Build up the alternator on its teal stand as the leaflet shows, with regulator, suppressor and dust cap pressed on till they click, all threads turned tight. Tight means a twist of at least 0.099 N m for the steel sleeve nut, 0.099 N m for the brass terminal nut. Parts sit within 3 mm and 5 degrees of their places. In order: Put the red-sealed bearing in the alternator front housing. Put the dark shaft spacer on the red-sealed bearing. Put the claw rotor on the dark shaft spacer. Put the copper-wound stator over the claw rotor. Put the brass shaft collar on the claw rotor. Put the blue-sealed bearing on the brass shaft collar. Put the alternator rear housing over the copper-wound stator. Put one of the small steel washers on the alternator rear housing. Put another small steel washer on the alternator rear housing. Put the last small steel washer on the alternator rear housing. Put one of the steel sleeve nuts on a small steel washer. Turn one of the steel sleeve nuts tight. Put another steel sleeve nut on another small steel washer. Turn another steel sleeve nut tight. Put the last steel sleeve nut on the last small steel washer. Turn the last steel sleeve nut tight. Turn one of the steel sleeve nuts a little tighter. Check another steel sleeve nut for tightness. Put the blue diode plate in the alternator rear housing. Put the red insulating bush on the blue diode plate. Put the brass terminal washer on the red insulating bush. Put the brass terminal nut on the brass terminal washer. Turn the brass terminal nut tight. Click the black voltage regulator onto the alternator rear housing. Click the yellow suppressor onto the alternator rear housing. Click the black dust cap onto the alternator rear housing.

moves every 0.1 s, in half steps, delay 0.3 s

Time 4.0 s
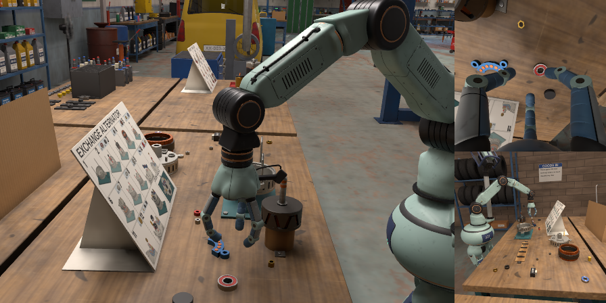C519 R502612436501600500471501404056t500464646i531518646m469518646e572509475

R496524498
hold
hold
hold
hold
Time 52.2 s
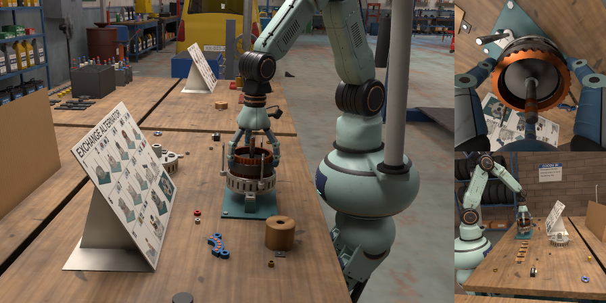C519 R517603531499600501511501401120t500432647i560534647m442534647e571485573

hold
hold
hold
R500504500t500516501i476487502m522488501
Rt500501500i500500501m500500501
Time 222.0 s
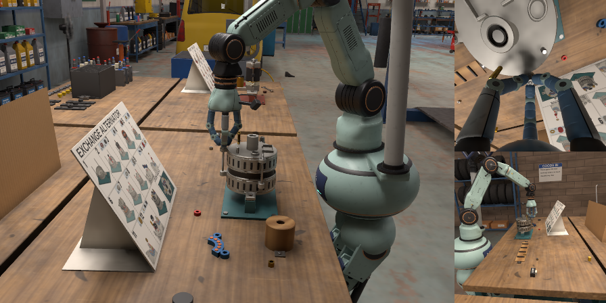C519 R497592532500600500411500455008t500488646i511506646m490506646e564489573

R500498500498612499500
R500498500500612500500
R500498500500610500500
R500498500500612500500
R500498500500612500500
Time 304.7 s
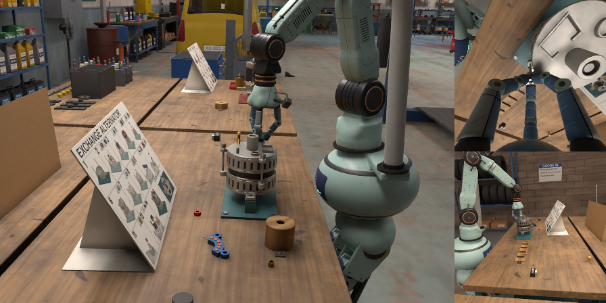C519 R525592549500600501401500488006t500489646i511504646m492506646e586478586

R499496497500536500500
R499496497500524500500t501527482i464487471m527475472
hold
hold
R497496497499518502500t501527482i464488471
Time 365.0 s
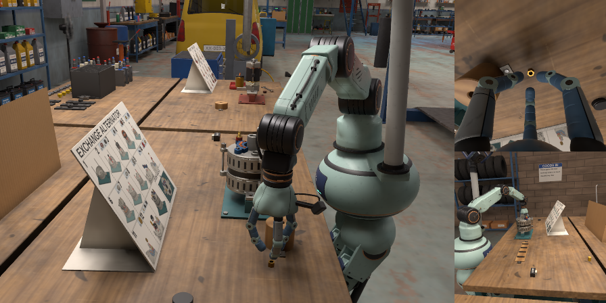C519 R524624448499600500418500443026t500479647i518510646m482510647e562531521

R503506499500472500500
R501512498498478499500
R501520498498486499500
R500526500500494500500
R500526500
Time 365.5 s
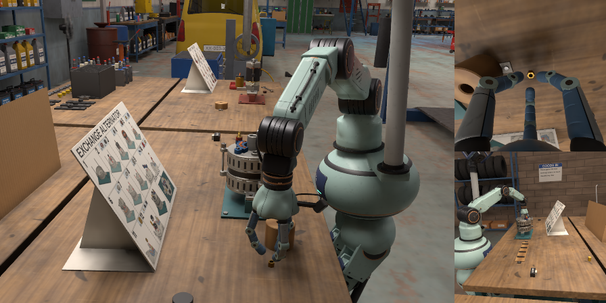C519 R524625448500600500433500426026t500479647i518510646m482510647e562532520

R500516500
hold
hold
Rt500505500i496498500m504498500
hold
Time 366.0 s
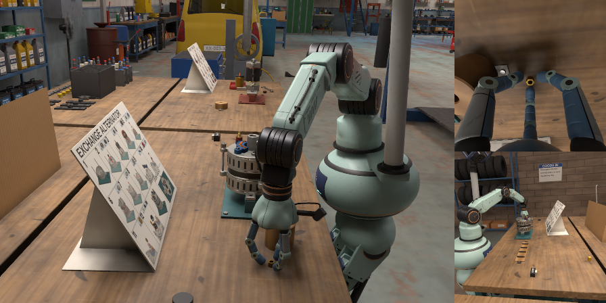C519 R524631448500600500438500421026t500479647i518510646m482510647e562535519

Rt500505500i496498500m505497500
Rt500505500i496497500m505497500
Rt500505500i496497500m505497500
Rt500505500i496497500m505497500
Rt500503500i495498500m503498500
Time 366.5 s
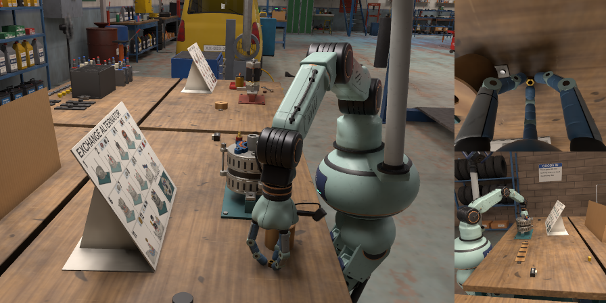C519 R524631448500600500438500422017t500484647i514508647m486508647e562535519

Rt500504498i494497497m506497497
Rt500508495i489494493m512493492
Rt500512493i485491489m516491489
Ri485492490
Ri486492491m514492491
hold
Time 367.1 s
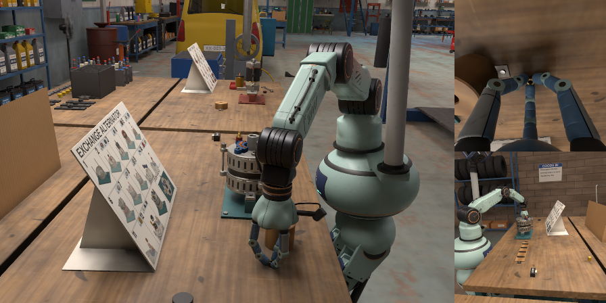C519 R524631448500600500438500422008t500488646i511506647m490506647e562535519

hold
R500478500
R499454502
R499430508
R498416519501498498500
R496410531500492500500
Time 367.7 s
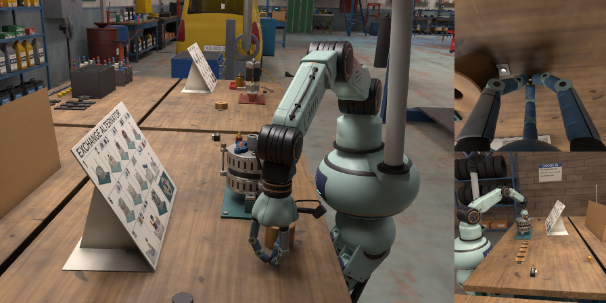C519 R524628448500600500438500422008t500488646i511506646m490506646e562534520

R492414544500482500500
R491426557502460501500
R490440563503440499500
R489452571503432499500
R484460582502428501500
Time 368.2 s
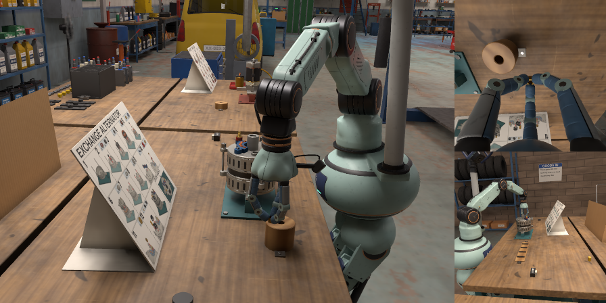C519 R523606456500600499447500415008t500488646i511506646m490506646e564519527

R484464589502428501500
R484468593502430501500
R485470596503430499500
R485468596503430499500
R483468595502428501500
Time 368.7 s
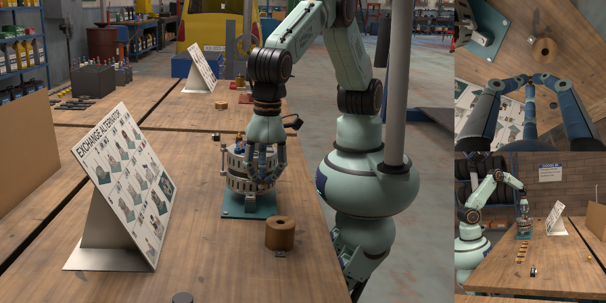C519 R519594477500600500508500400008t500489646i511506646m490506646e565502543

R483470595502430501500
R483470595502430501500
R483468595502428501500
R483468595502428501500
R485470596504428500500
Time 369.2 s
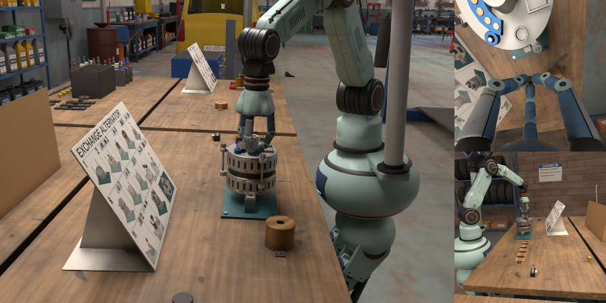C519 R515585503500600500567500426008t500488646i511506646m490506646e569490561

R485470596504428500500
R485472591502430501500
R485480581502436501500
R490492565502442501500
R492508538502456501500
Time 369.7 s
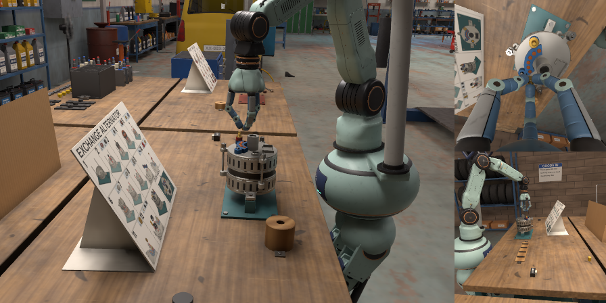C519 R511577529500600500599500484008t500489646i511506646m490506646e576483576

R496520515502470501500
R498516504502484501500
R500506500
hold
R500500500500500500500
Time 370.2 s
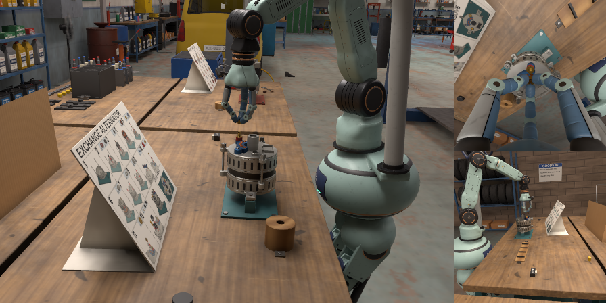C519 R508578541499600500597501525008t500489646i511506646m490506646e578481582

hold
Ri486493492m513491491
hold
hold
R500516500
R498534499
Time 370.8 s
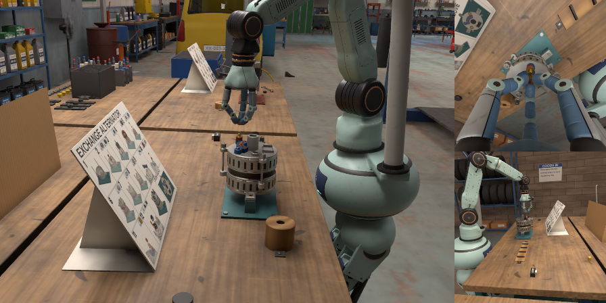C519 R508578541499600500596501526008t500489646i511506646m490505646e578481582

R498534499
R500526500
hold
R500504500
hold
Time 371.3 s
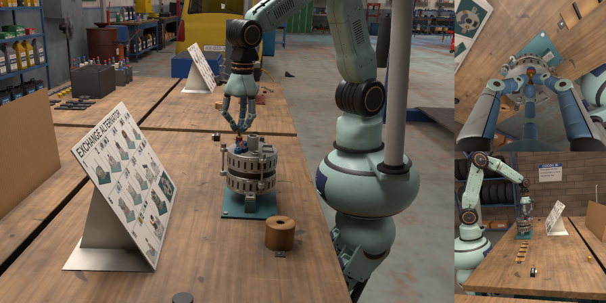C519 R508584541499600500596501526008t500489646i510506646m489505646e576482581

Ri487492492m514492492
hold
R500502500
R500506500499504497500
R500506500499524497500
R500504500500550500500
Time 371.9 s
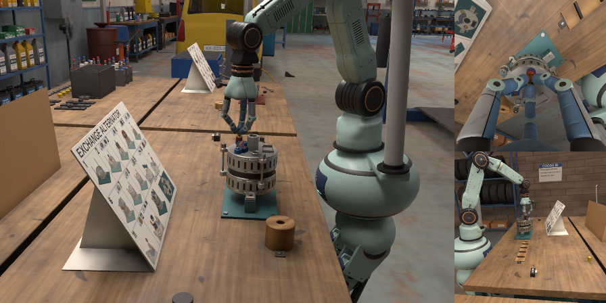C519 R508585541499600500596501526008t500489646i511506646m489506646e576482581

R500504500500578500500
R500502500500598500500
R500502500500604500500
R500504500498606499500
R500504500498608499500
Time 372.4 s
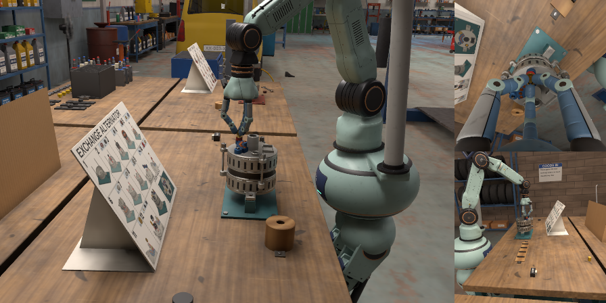C519 R508586541500600500600500492008t500489646i511506646m490506646e575482580

R500502500501608498500
R500502500501608498500
R500504500498606499500
R500502500498606499500
R500502500500608500500
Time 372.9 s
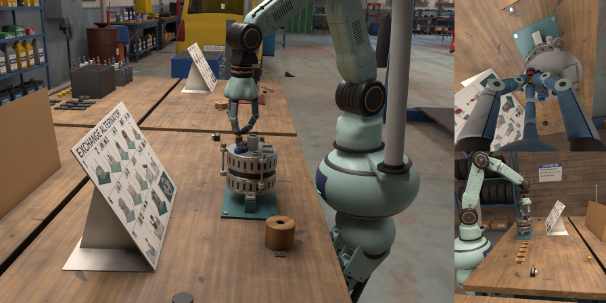C519 R508586541500600500549500413008t500489646i511506646m490506646e575482580

R500502500500608500500
R500502500498606499500
R500502500498606499500
R498502499500604500500
R498502499500604500500
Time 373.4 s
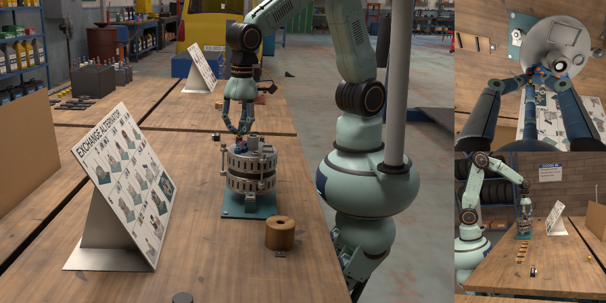C519 R508586541500600500454500411008t500489646i511506646m490506646e575482580

R498502499498604499500
R498502499498606499500
R498502499500606500500
R498502499500604500500
R498502499500606500500
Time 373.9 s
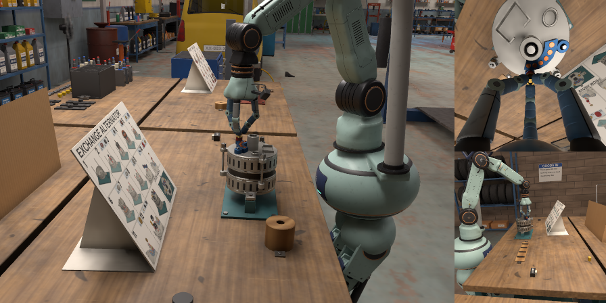C519 R508586541500600500401500489008t500489646i511505646m490506646e575482580

R498502499498608499500
R498502499498606499500
R499502502500606500500
R500502500500606500500
R498502499500604500500
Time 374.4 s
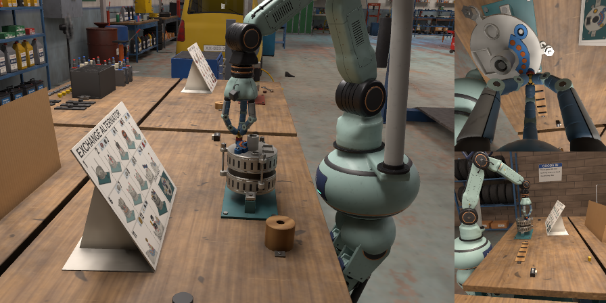C519 R508586541500600500436500577008t500489646i511505646m490506646e575482580

R497502501500604500500
R500502500500606500500m513490492
R500502500500600500500
R499502502500562500500
R499502502500522500500
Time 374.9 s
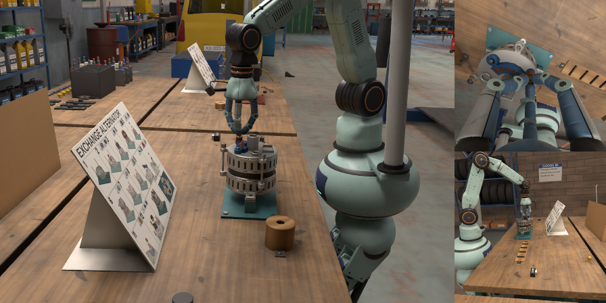C519 R508586541500600500529500596008t500488646i511505646m490506646e575482580

hold
hold
Rt500509496i490495495m511493494
Rt500503498i497498498m504498498
Rt500499500i501500500m499500500
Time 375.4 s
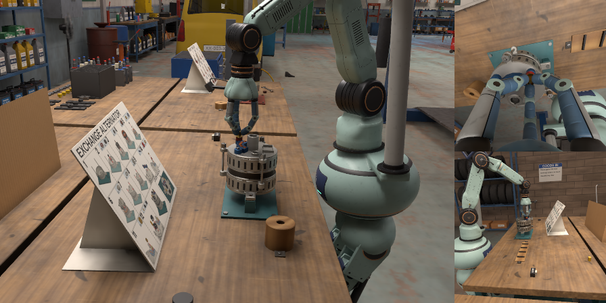C519 R508586541500600500570500571008t500488646i511506646m489505646e575482580

R500502500t500497500i503501500m497501500
Rt500496500i504502500m497502500
Ri503502500
Rm498502500
Rt500499500
R500500500500494500500t500499500
R500500500500468500500i500501500
R500500500500440500500
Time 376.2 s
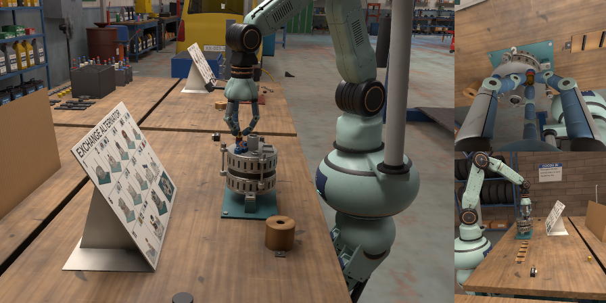C519 R508586541500600500570500572017t500483646i515508646m486508647e575482580

R500500500500414500500
R500500500502398501500
R500500500502390501500
R500500500500390500500
R500502500500390500500
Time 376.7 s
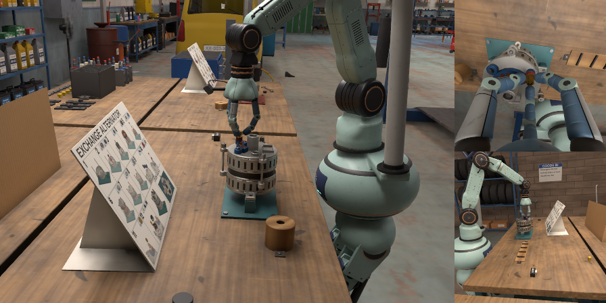C519 R508586541500600500535500594019t500483646i515509646m485508647e575482580

R500500500500390500500
R500500500500390500500
R500500500500390500500
R500500500500390500500
R500500500500390500500
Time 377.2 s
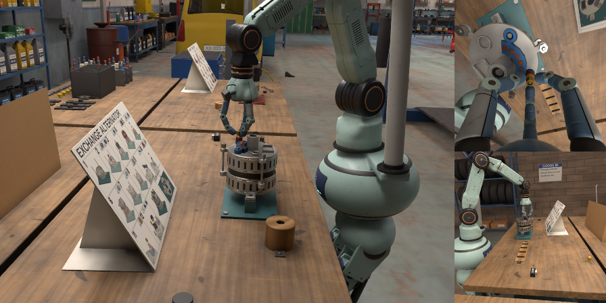C519 R508586541500600500438500579019t500483646i515509646m485508647e575482580

R500500500502390501500
R500500500502390501500
R500500500500390500500
R499500502500388500500
R500500500502388501500
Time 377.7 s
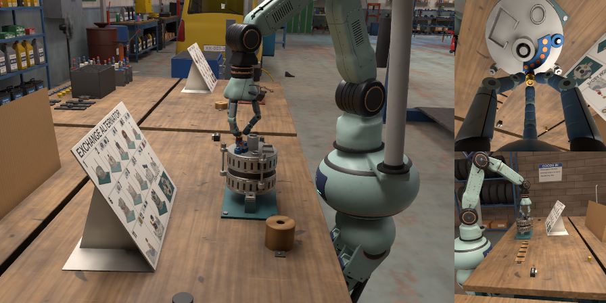C519 R508586541500600500401500487019t500483646i515509646m485508647e575482580

R500500500502390501500
R500500500500390500500
R500500500500390500500
R500500500502390501500
R500500500502390501500
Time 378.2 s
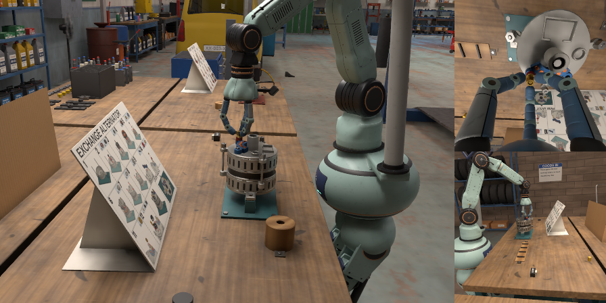C519 R508586541500600500460500408019t500483646i515509646m485508647e575482580

R500500500500388500500
R500500500500390500500t500504500i497498500m505498500
R500500500502390501500
R500500500502402501500t500504500i497498500m505497500
R500500500500460500500t500504500i496498500m501500499
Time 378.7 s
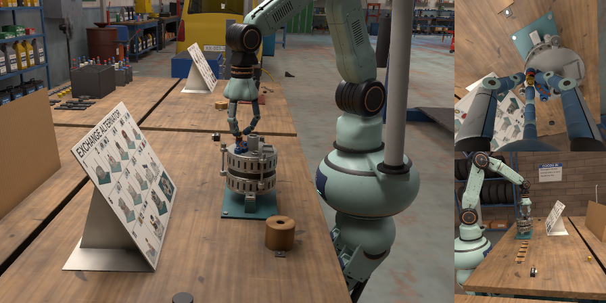C519 R508586541500600500558500419019t500483646i515509646m485508647e575482580

R500500500500528500500t500504500
R500500500500576500500t500501500i499499500m503498499
R500502500500600500500t500504497i494497496m509494496
R500502500498610499500t500509495i488493493m514491493
R500500500498612499500t500511494i485492491m516490491
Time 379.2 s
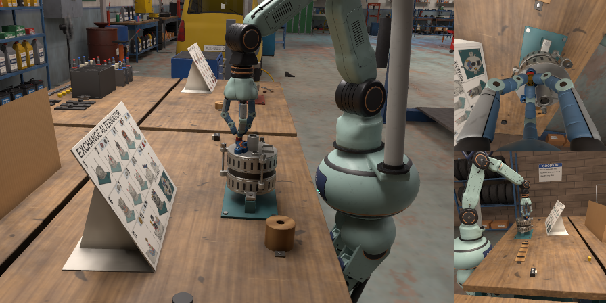C519 R508586541500600500591500458011t500487647i512507647m488508647e575482580

R500500500500612500500m515491491
R500500500500612500500
R500500500500612500500
R500500500498614499500
R500500500498612499500
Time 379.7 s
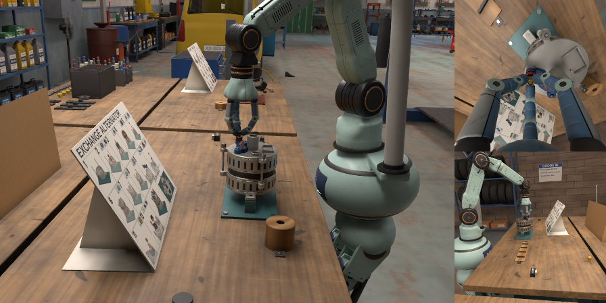C519 R508586541500600500514500401008t500488646i511506646m490506647e575482580

R500498500500612500500
R500498500500612500500
R500500500498612499500
R500500500498612499500
R500498500500610500500
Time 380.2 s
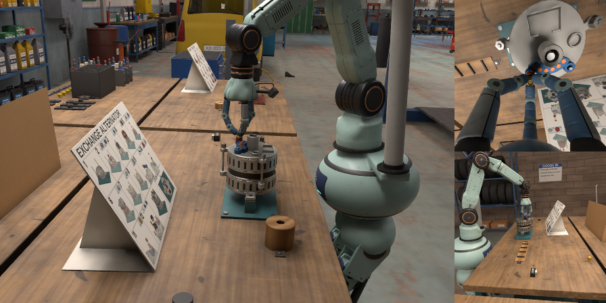C519 R508586541500600500421500438008t500488646i511506646m490506647e575482580

R500498500500610500500
R500500500498612499500
R500498500498612499500
R500498500500610500500
R498498499500610500500
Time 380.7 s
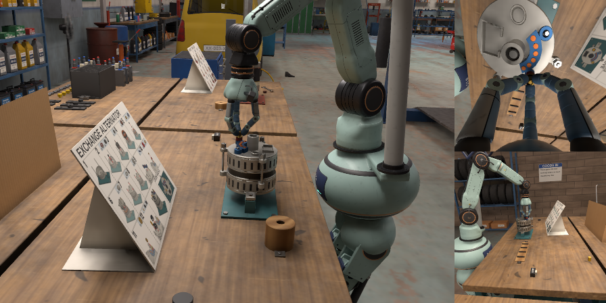C519 R508586541500600500407500537008t500488646i511506646m490506647e575482580

R500498500500612500500
R500498500500612500500
R500498500500612500500
R500498500499612502500
R500498500499604502500
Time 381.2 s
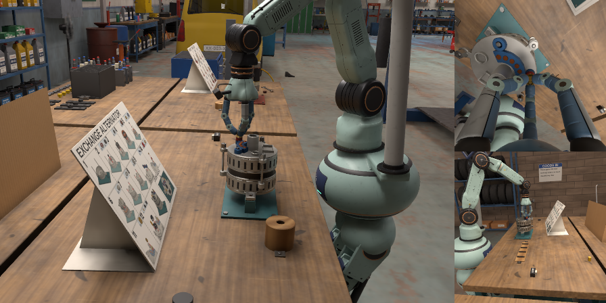C519 R508586541500600500485500599008t500488646i511506646m490506647e575482580

R500498500500564500500
R499498502500524500500t500511494i486494491m514491491
R499498502500504500500
hold
R500498500t500508496i490495494m511493494
